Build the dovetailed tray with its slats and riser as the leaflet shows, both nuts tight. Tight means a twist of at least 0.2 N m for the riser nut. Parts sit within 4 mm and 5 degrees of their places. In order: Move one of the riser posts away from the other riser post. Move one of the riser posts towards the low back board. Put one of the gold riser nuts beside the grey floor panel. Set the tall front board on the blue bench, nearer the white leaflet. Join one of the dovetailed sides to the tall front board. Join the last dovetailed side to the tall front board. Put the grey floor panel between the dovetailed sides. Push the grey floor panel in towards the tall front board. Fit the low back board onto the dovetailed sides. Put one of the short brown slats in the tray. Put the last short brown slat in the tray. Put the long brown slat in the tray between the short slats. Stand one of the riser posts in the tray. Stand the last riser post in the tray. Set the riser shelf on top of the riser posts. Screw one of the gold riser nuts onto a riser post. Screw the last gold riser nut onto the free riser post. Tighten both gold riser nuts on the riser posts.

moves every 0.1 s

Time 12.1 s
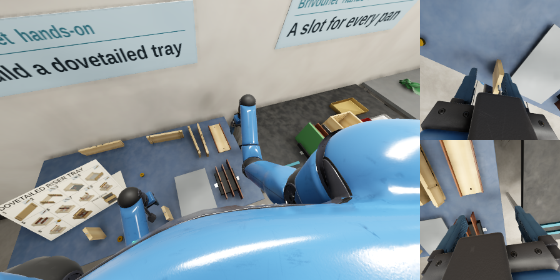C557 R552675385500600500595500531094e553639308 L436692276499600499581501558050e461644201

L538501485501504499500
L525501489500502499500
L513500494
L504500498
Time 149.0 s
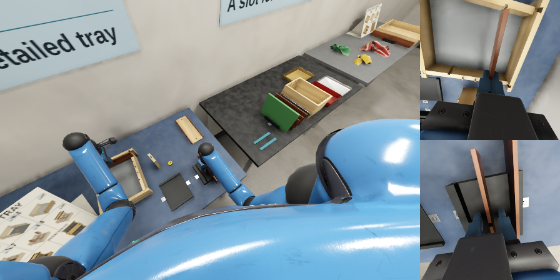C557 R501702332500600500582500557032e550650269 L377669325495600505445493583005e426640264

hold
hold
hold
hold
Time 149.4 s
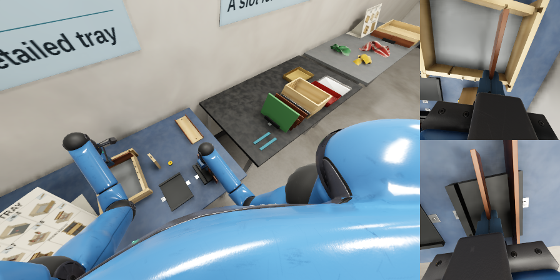C557 R501702333500600500582500557005e550650269 L377669325495600505445493583005e426640264

hold
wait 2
R500489500 L509499503
R500478500 L517499506501500501500
R501469500 L519500506502500501500
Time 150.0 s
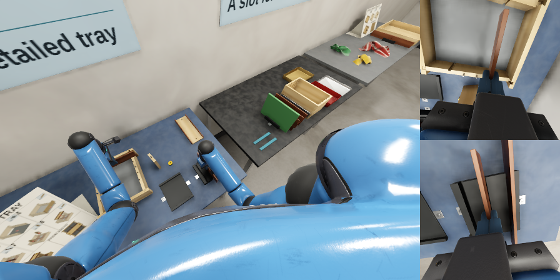C557 R502695333500600500582500557005e550650270 L382669327494600506445492583005e428640264

R501464499 L517499505
R500466500501500501500 L510499503
R499473501502500502500 L503500501
R499485501
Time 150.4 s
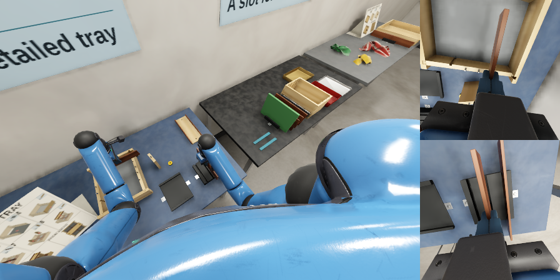C557 R501682333498600502582500557005e549649271 L385669328494600506445491583005e430641263

hold
hold
hold
L493504498499500499500
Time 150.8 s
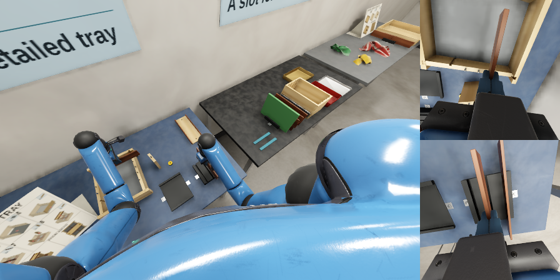C557 R501682333498600502582500557005e549649272 L385669328494600506445492583005e430641263

R500500499 L484510496498500499500
L474517495497501498500
L468521494497501498500
L471521495497500498500
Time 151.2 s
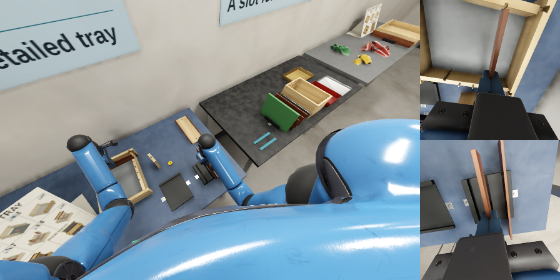C557 R501682333498600502582500557005e549649271 L373677326498600501445498584005e424639265

L477520496497500499500
L487518497
L495514498500500500500
L499507499
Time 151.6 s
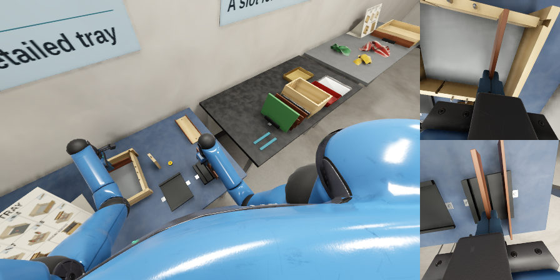C557 R501682333498600502582500557005e549649271 L368684325499600499445500584005e421637266

hold
L500500500
hold
hold
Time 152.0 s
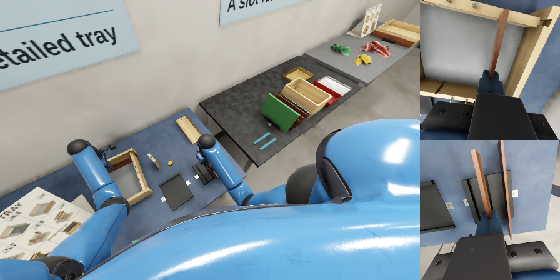C557 R501682333498600502582500557005e549649271 L368685325499600500445500584005e421637266

L500501500
L501503500500501500500
L501503500
L500503500
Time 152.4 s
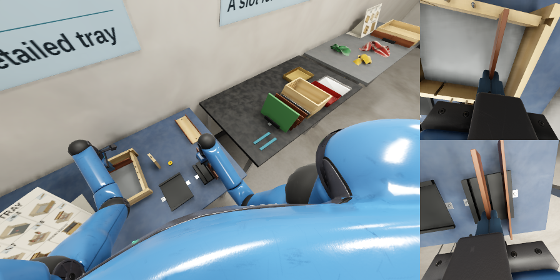C557 R501682333498600502582500557005e549649272 L368686325499600500446500584005e421637266

L500502500
L500502499
hold
L500500500
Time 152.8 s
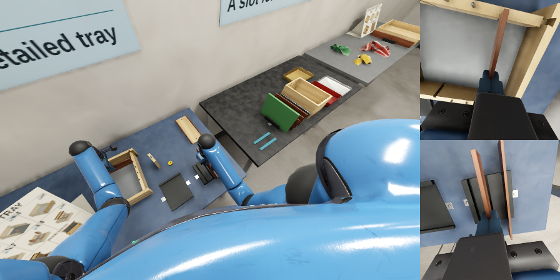C557 R501682333498600502582500557005e549649271 L368687325499600499446500584005e421637266

hold
hold
L500506500
L500512500
L500516499
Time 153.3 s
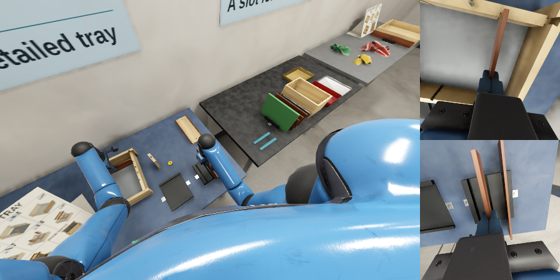C557 R501682333498600502582500557005e549649272 L368691325499600499446500584005e421637266

L500518500
L500519500
L500517500
L500512500
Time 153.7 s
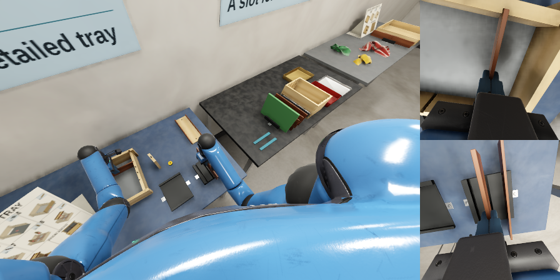C557 R501682333498600502582500557005e549649271 L368699325499600499446500584005e421637265

L500507500
L500503500
hold
hold
L500501500500500500525
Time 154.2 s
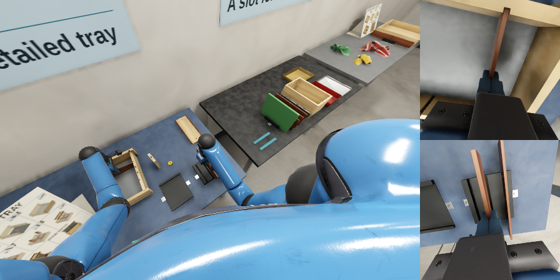C557 R501682333498600502582500557005e549649272 L368700325499600500446500584005e421637266

hold
hold
hold
hold
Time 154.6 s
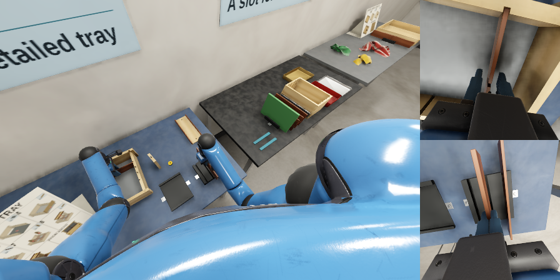C557 R501682333498600502582500557005e549649271 L368701325499600500446500584030e421637265

hold
R507499502 L501493499
R519499506 L501481499
R535500511501500500500 L506471501500502500500
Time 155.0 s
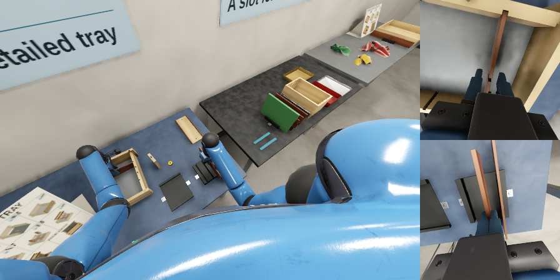C557 R507682335498600502582501557005e550650271 L368695325499600500446500584030e422638265

R549500516 L517464502500505500500
R559500519 L533465503500509500500
R563499520 L549474504499514500500
R564499520 L557481506499517500500
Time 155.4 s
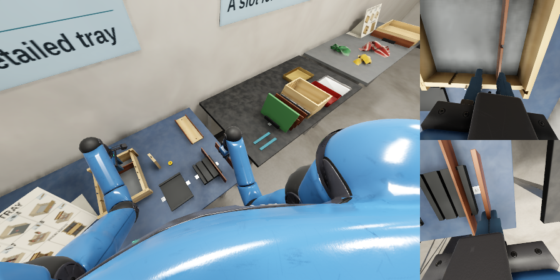C557 R533682343497600503582501557005e553650268 L385682327498600500461499592030e428641263

R564500521501500499500 L559482507500518500500
R562500521 L559482507503518501500
R560499520 L559483507506518502500
R551499516 L560487507507519502500
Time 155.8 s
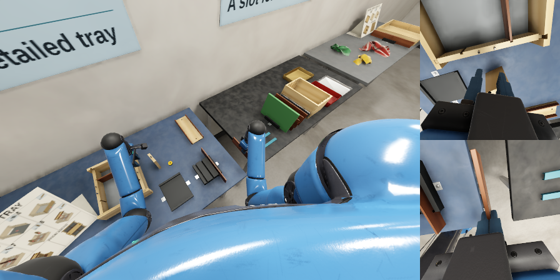C558 R557682351497600503582501557005e555649274 L407674330496600506485494599030e440645258

R537499511499500499500 L562493507504519501500
R522499507 L563499507502519500500
R509500503 L563503507500519500500
L563504506499519499500
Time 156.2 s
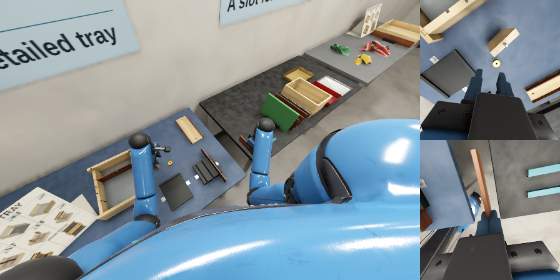C557 R568682354498600502582501557005e556649278 L435673333497599511514490599030e448647254

L563505506498519499500
R500499500 L563505506497519499500
L563504506497519499500
L563504505497519500500
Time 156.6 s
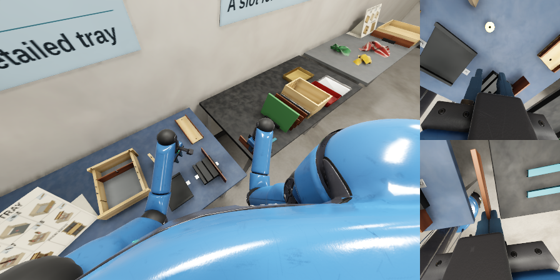C557 R568682354498600502582500557005e556649278 L462675336500600507541493591030e455646258

L563504505496519500500
L563504505496519500500
L563504505496519501500
L561504506497518500500
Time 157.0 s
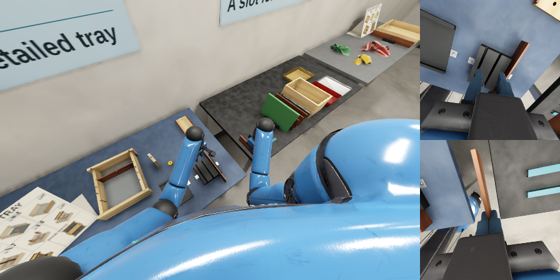C557 R568682354498600502582500557005e556649278 L493677338499600501568500573030e464642266

L559503506499518499500
L550503505500515499500
L536502503500511500500
L521501501500506500500
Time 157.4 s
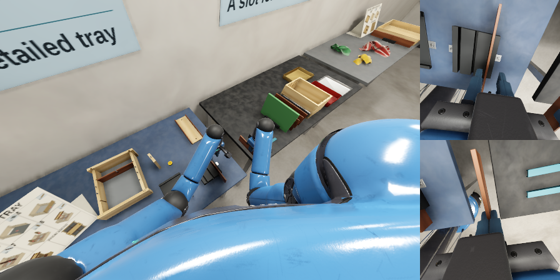C557 R568682354498600502582500557005e556649278 L512678340499600500581501558030e474637272

L508500501501502499500
hold
hold
hold
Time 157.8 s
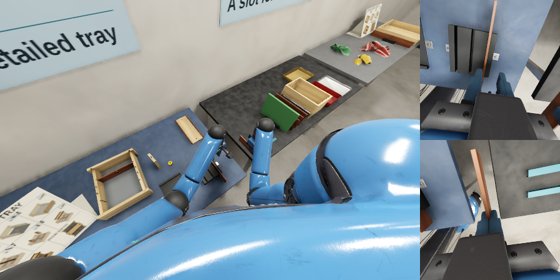C557 R568682354498600502582500557005e557649278 L513678341500600501582500558030e475637272

L499509499
L497519497
L494529496
L493534496500499500500
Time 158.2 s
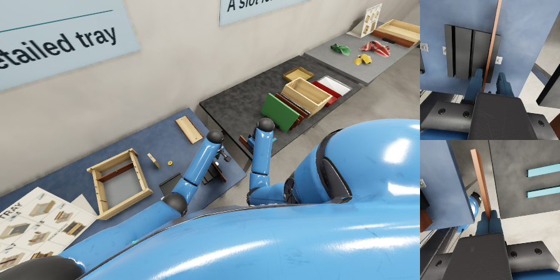C557 R568682354498600502582500557005e556649278 L511688339500600501582500558030e473638270

L495533497
L498530499
L500524500
L500518500
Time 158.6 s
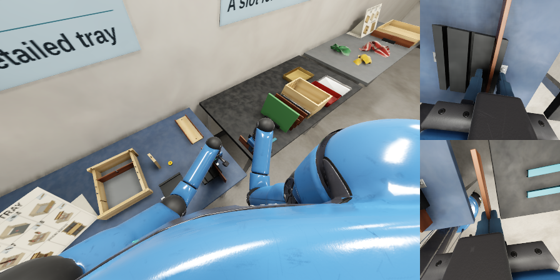C557 R568682354498600502582500557005e556649278 L511700339499600500581500558030e472639269

L500509500
L500502500
hold
L500499500500500500470
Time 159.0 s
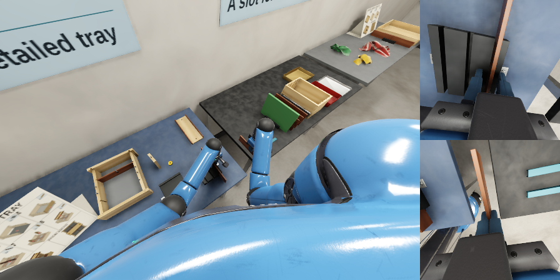C557 R568682354498600502582500557005e556649278 L511702339500600501581500558030e472639269

hold
hold
hold
L500500499
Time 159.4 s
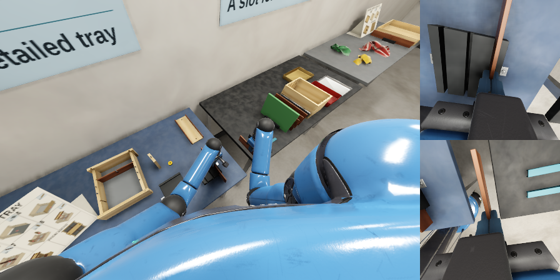C557 R568682354498600502582500557005e556649278 L511702339500600500581500558006e472639269

hold
hold
L500500500
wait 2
L500491500
L500481500
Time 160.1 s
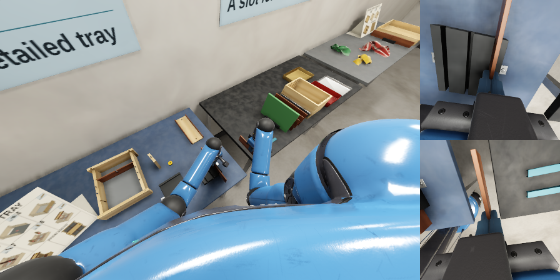C557 R568682354498600502582500557005e556649278 L511699339500600501581500558005e472639268

L500474500
L500469500
L500461500
L500455500500500500500
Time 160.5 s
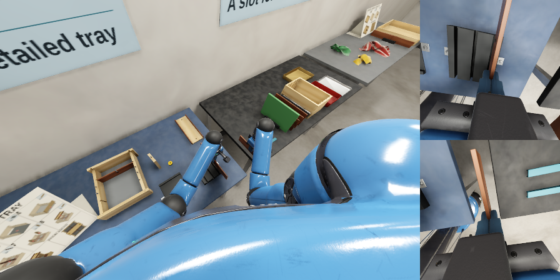C557 R568682354498600502582500557005e556649278 L511686339500600501581500558005e473639269

L500454500501500499500
L500456500503500498500
L501465501506500497500
L501476502507500497500
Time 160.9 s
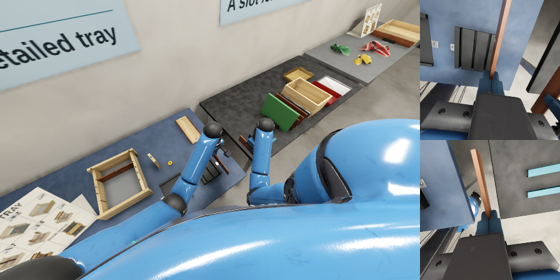C557 R568682354498600502582501557005e556649278 L511668339503600507581494558005e473638270

L500488501504500498500
L500497500
hold
hold
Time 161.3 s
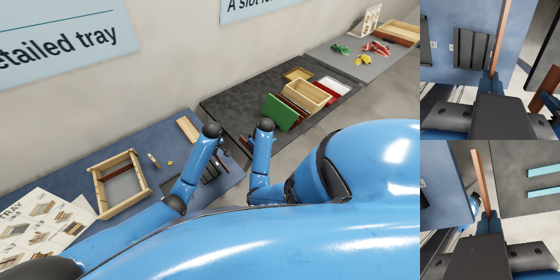C557 R568682354498600502582500557005e556649278 L511665340505599510581490558005e473638270

hold
B501500507
B502500519
B504499532
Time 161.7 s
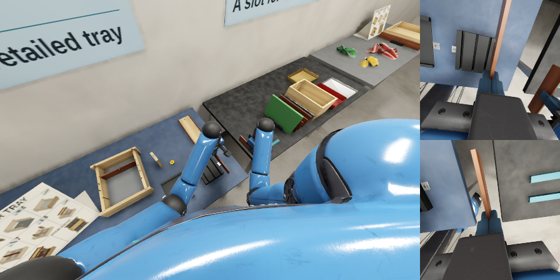C557 R568682355498600502582501557005e556649278 L511665340505599510581490558005e473638270

B505499544
B507499555
B507499562
B508499568
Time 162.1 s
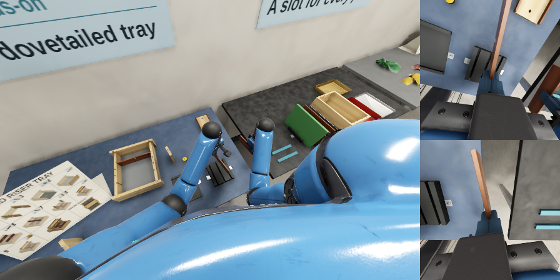C558 R568682354498600502582501557005e558649276 L511665339505599510581490558005e474638270

B508499572
B509499573
B508499571
B508499566
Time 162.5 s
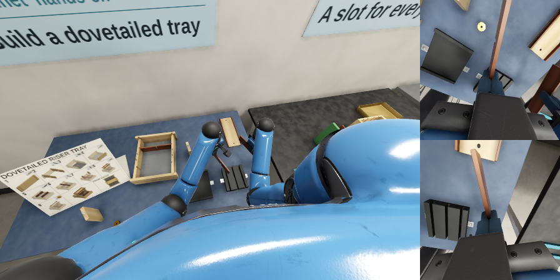C558 R568682354498600502582500557005e558649277 L511665339505599510581490558005e474638270

B507499559
B506499550
B504499539
B502499526
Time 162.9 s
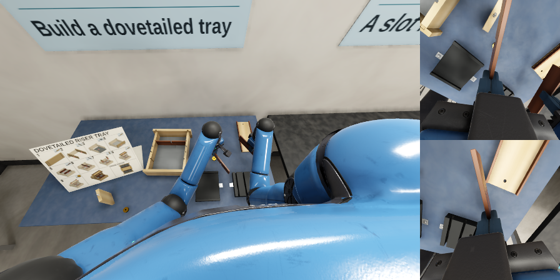C558 R568682354498600502582500557005e557649277 L511665339505599510581490558005e474638270

B501500512
hold
hold
hold
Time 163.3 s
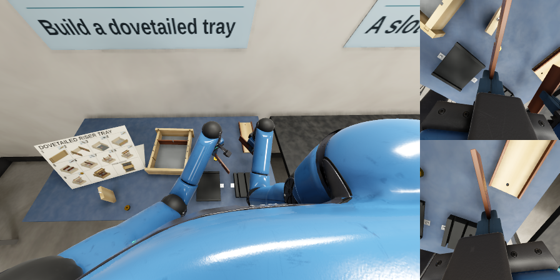C557 R568682354498600502582500557005e556649278 L511665340505599510581490558005e473638270

hold
R487496500502497500500 L488500496502502499500
R473491500504493499500 L475500492503504499500
R457486500505490499500 L460500487505506499500
